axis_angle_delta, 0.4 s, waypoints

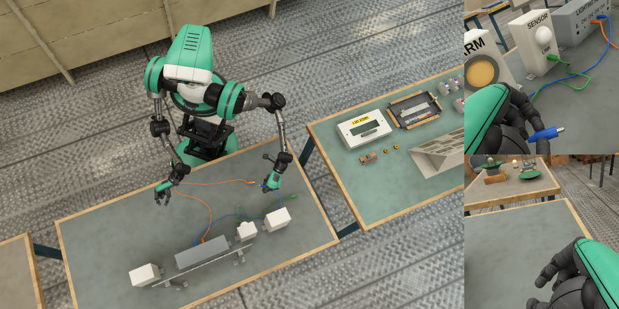R 596 56 167, 67 23 -71, 35 -94 3, 6, tips 15 32 125, 16 62 125, 6 44 74, -10 40 66, -21 39 59. L 290 500 68, 22 -33 -92, -96 -24 -15, 1, tips 18 -34 106, 19 -57 108, 7 -44 65, -10 -42 58, -21 -41 53. Base. Camera 857 566 1948, -34 -15 -93, -38 92 -1

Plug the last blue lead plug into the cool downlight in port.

right position: 0.0 0.0 0.0; gripper: 0.6; thumb: 0.0 0.0 0.0; index: 0.0 0.0 0.0; middle: 0.0 0.0 -0.1; ring: 0.0 0.0 0.0; little: 0.0 0.0 0.0
left position: 2.3 -1.5 0.7; rotation: -0.09 -0.17 0.98 18.0; gripper: 0.0; thumb: 0.0 -0.3 -0.2; index: 0.0 0.4 -0.2; middle: 0.0 0.0 0.0; ring: 0.0 0.0 0.0; little: 0.0 0.0 0.0
base: 0.0 0.0 0.0
